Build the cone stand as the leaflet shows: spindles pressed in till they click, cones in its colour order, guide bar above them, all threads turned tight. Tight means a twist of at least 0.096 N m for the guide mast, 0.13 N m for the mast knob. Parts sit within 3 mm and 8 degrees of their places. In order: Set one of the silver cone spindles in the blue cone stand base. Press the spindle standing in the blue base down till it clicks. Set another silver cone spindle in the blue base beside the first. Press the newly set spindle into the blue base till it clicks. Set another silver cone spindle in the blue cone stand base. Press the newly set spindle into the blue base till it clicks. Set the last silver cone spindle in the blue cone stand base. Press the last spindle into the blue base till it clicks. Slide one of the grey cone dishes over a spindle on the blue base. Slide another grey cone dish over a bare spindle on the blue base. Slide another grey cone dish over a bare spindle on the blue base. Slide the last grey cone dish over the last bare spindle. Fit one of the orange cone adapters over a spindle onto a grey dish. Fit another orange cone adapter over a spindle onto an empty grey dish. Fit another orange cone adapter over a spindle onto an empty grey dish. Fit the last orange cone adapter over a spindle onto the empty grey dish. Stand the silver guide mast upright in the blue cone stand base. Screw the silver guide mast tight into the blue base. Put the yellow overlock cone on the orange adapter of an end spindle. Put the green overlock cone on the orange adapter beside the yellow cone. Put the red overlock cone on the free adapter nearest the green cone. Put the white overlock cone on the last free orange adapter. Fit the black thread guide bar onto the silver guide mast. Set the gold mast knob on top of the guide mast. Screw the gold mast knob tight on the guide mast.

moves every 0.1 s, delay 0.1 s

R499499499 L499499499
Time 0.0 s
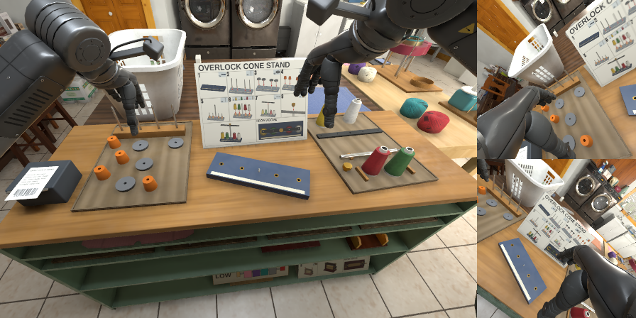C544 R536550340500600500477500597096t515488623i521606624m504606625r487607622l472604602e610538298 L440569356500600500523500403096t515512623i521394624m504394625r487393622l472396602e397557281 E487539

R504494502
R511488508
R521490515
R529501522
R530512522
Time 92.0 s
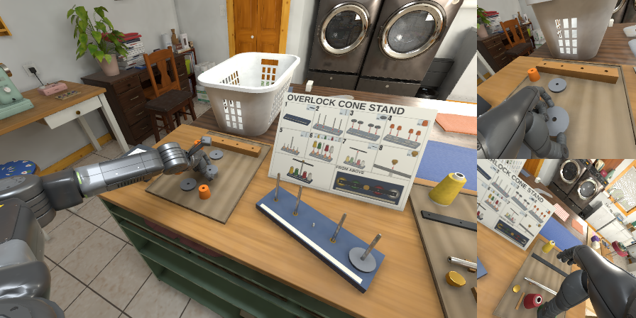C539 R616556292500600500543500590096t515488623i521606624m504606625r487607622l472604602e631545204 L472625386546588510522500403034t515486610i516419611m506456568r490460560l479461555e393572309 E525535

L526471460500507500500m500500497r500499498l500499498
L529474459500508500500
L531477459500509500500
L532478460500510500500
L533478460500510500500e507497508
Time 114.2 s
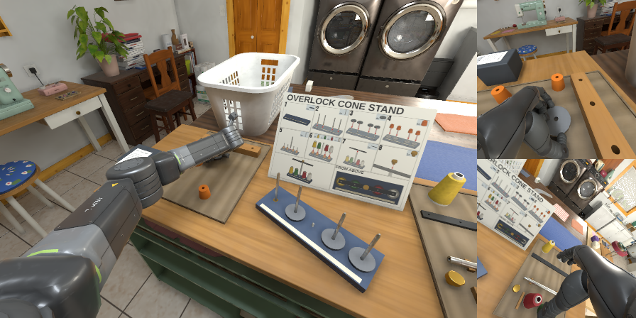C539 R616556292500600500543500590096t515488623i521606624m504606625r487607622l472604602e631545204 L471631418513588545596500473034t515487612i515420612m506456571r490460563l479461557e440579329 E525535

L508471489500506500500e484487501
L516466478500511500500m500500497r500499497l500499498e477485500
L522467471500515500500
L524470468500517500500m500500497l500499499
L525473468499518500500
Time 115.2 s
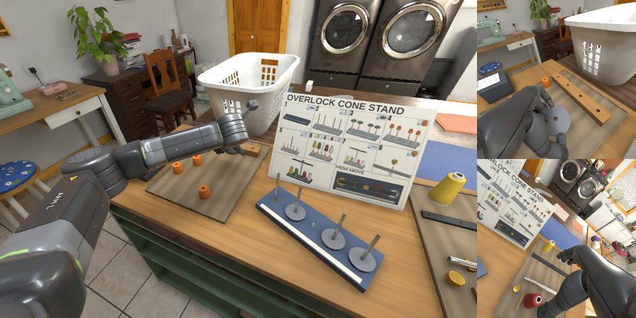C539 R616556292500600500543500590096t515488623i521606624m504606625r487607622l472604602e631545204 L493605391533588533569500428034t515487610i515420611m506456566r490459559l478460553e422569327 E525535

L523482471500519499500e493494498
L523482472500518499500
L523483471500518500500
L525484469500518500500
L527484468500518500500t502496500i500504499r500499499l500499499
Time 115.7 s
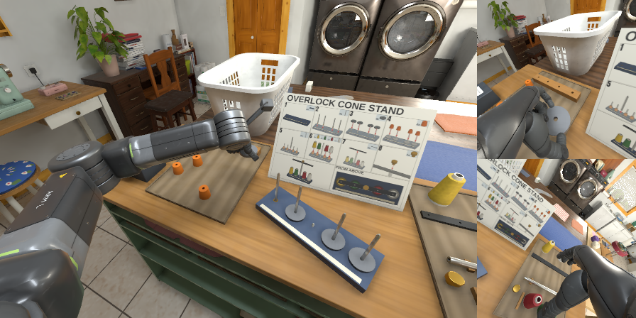C539 R616556292500600500543500590096t515488623i521606624m504606625r487607622l472604602e631545205 L506596376542588520542501409034t515487610i515420611m506456566r490459559l478460553e420567327 E525535

L529485466499519500500
L529489465499518500500e508495504
L529493464500516499500e510496504
L524501470500513499500
L517509479500510500500
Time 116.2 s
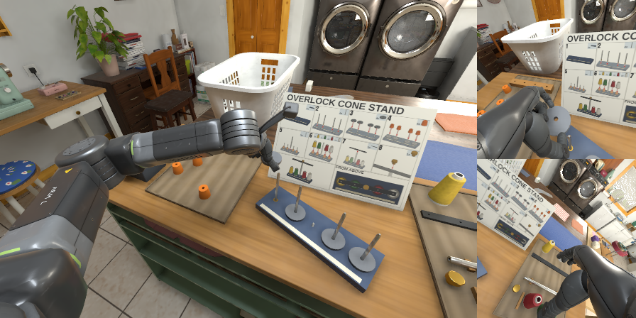C539 R616556292500600500543500590096t515488623i521606624m504606625r487607622l472604602e631545205 L521592358547588507514500401034t517487610i515420611m506456566r490458558l478459552e425566329 E525535

L509512488500506500500
L502507495
hold
hold
hold
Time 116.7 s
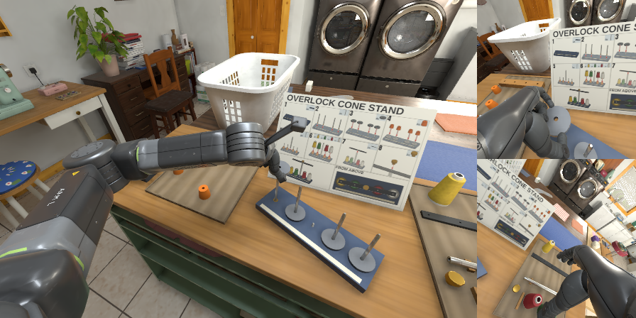C539 R616556292500600500543500590096t515488623i521606624m504606625r487607622l472604602e631545205 L524596355547588504508500400034t517487610i515420611m506456566r490458558l478459552e425568329 E525535

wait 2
L499501500
L500503500
L499505499
L499505499
L499505499t499496499
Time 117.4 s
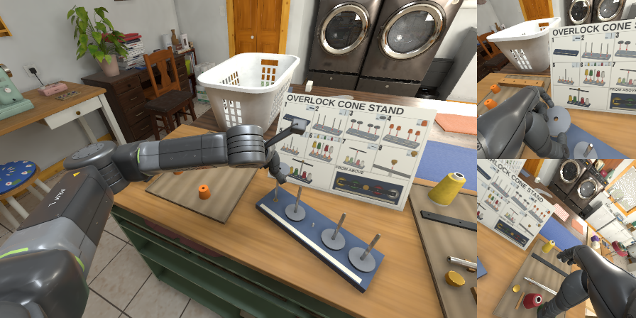C539 R616556292500600500543500590096t515488623i521606624m504606625r487607622l472604602e631545205 L524598355547588504508500400034t517487610i515420611m506456566r490458558l478459552e425569328 E525535

L499504499
L499504499
L499504500
L499505500
L499504500
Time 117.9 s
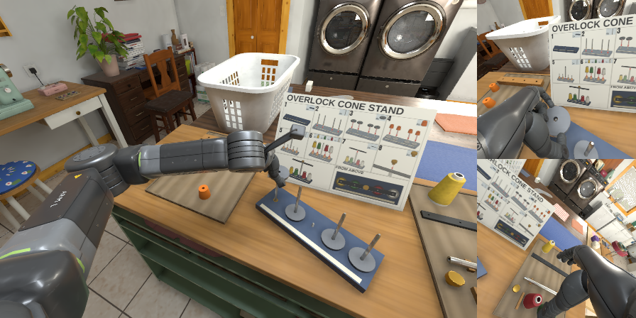C539 R616556292500600500543500590096t515488623i521606624m504606625r487607622l472604602e631545205 L524601355547588504508500400034t515487610i515420611m506456566r490458558l478459552e425571328 E525535

L499502499
hold
hold
hold
L499510499
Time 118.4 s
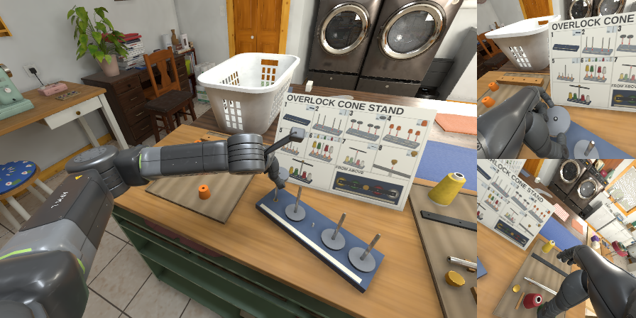C539 R616556292500600500543500590096t515488623i521606624m504606625r487607622l472604602e631545205 L524602355547588504509500400034t515487610i515420611m506456566r490458558l478459552e425571328 E525535

L499522500
L499531500e498512497
L499532499e498512497
L498531499e498513496
L499529499e499513496
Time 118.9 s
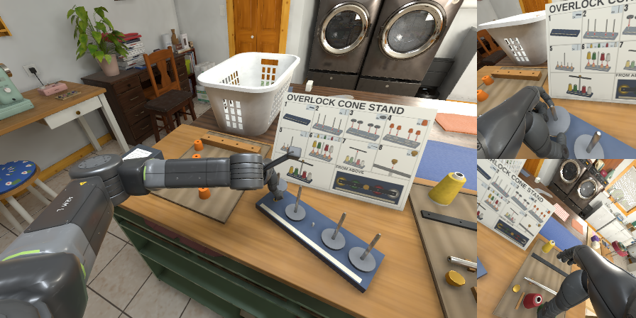C539 R616556292500600500543500590096t515488623i521606624m504606625r487607622l472604602e631545204 L524616355547588504508500400034t515487610i515420611m506456566r490458558l478459552e424577326 E525535

L499525499
L499522499
L499517499
L499513499
L499507499
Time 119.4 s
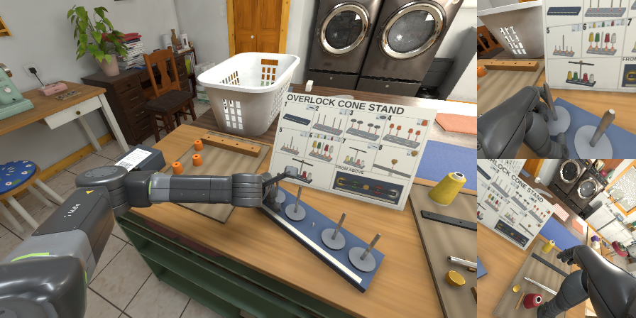C539 R616556292500600500543500590096t515488623i521606624m504606625r487607622l472604602e631545204 L524627355547588504508500400034t516487610i515420611m506456566r490458558l478459552e424582325 E525535

hold
hold
hold
L499498499t500498500i500502500
L499495500t500501500i500501500
L499484500t500501502i500499502
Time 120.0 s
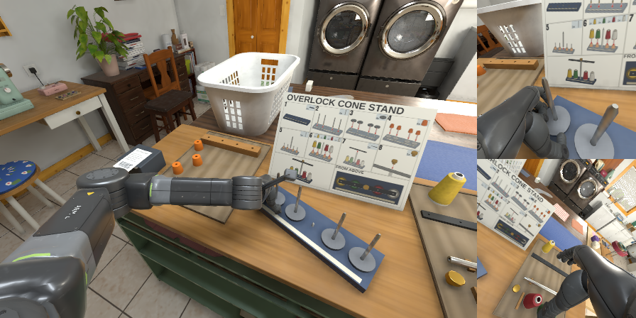C539 R616556292500600500543500590096t515488623i521606624m504606625r487607622l472604602e631545204 L524628355547588504508500400034t515487610i515419611m506456566r490458558l478459552e424582325 E525535

L499470500t500501503i500498503
L500457499t500501503i500498503e500480506
L499451499t500502502i500499502m500500504r500502503l501502502e501476507
L499453500m500500506r500501505l500501504e502477507
L499462500i500500501m500500506e502483505
